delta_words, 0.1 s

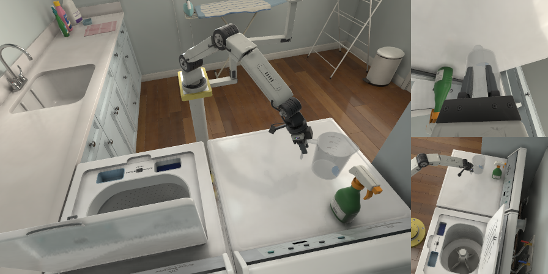R 305 681 595, 38 91 -17, 40 0 92, 22. Camera 773, -7 70 71, 100 10 0

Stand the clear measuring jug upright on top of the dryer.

R down 1 open 25
